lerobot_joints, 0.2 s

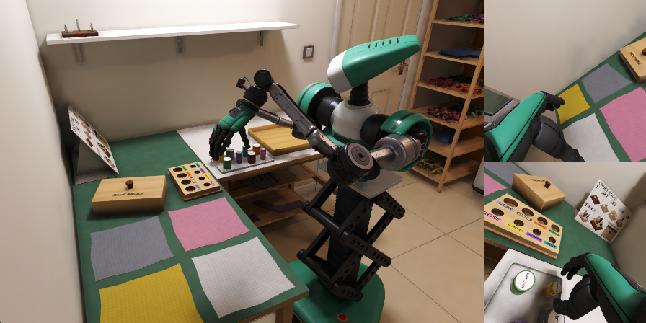R joints -26 36 59 117 55 -78 -4, 310 -575 96, 0 -1 -100, 94 -33 0, 44, tips 15 18 124, 24 76 125, 6 77 125, -10 40 66, -22 39 60. L joints 98 10 -54 81 48 -107 52, 565 -4 375, 0 1 -100, -100 0 0, 96, tips 15 12 123, 21 -106 124, 4 -106 125, -13 -107 122, -28 -104 102. Torso joints 244. Base. Camera 992 795 815, -45 -76 -47, -86 50 0
{"right_j1.pos": -26.1, "right_j2.pos": 35.6, "right_j3.pos": 58.9, "right_j4.pos": 117.0, "right_j5.pos": 55.0, "right_j6.pos": -78.4, "right_j7.pos": -3.9, "right_grip.pos": 46, "right_thumb_x.pos": 15.2, "right_thumb_y.pos": 17.6, "right_thumb_z.pos": 124.4, "right_index_x.pos": 23.7, "right_index_y.pos": 76.4, "right_index_z.pos": 125.1, "right_middle_x.pos": 6.0, "right_middle_y.pos": 76.7, "right_middle_z.pos": 124.9, "right_ring_x.pos": -9.9, "right_ring_y.pos": 40.0, "right_ring_z.pos": 65.8, "right_little_x.pos": -21.5, "right_little_y.pos": 38.9, "right_little_z.pos": 59.9, "left_j1.pos": 97.5, "left_j2.pos": 10.3, "left_j3.pos": -53.8, "left_j4.pos": 81.1, "left_j5.pos": 47.8, "left_j6.pos": -107.2, "left_j7.pos": 52.1, "left_grip.pos": 100, "left_thumb_x.pos": 15.1, "left_thumb_y.pos": 12.0, "left_thumb_z.pos": 123.1, "left_index_x.pos": 21.1, "left_index_y.pos": -105.7, "left_index_z.pos": 124.2, "left_middle_x.pos": 4.0, "left_middle_y.pos": -106.2, "left_middle_z.pos": 125.3, "left_ring_x.pos": -12.5, "left_ring_y.pos": -106.9, "left_ring_z.pos": 121.6, "left_little_x.pos": -28.1, "left_little_y.pos": -104.4, "left_little_z.pos": 102.2, "t1.pos": 243.9, "forward.pos": 0.0, "left.pos": 0.0, "turn_left.pos": 0.0}

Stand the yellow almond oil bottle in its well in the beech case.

{"right_j1.pos": -26.6, "right_j2.pos": 34.8, "right_j3.pos": 57.8, "right_j4.pos": 116.4, "right_j5.pos": 54.9, "right_j6.pos": -76.2, "right_j7.pos": -4.3, "right_grip.pos": 46, "right_thumb_x.pos": 15.3, "right_thumb_y.pos": 17.6, "right_thumb_z.pos": 125.0, "right_index_x.pos": 23.7, "right_index_y.pos": 76.5, "right_index_z.pos": 124.9, "right_middle_x.pos": 6.0, "right_middle_y.pos": 76.8, "right_middle_z.pos": 124.9, "right_ring_x.pos": -9.9, "right_ring_y.pos": 40.1, "right_ring_z.pos": 65.6, "right_little_x.pos": -21.3, "right_little_y.pos": 38.9, "right_little_z.pos": 60.1, "left_j1.pos": 97.4, "left_j2.pos": 10.3, "left_j3.pos": -53.8, "left_j4.pos": 81.2, "left_j5.pos": 47.8, "left_j6.pos": -107.1, "left_j7.pos": 52.1, "left_grip.pos": 100, "left_thumb_x.pos": 15.1, "left_thumb_y.pos": 12.0, "left_thumb_z.pos": 123.1, "left_index_x.pos": 21.1, "left_index_y.pos": -105.7, "left_index_z.pos": 124.2, "left_middle_x.pos": 4.0, "left_middle_y.pos": -106.2, "left_middle_z.pos": 125.3, "left_ring_x.pos": -12.5, "left_ring_y.pos": -106.9, "left_ring_z.pos": 121.6, "left_little_x.pos": -28.1, "left_little_y.pos": -104.4, "left_little_z.pos": 102.2, "t1.pos": 244.4, "forward.pos": 0.3, "left.pos": 0.0, "turn_left.pos": 0.0}
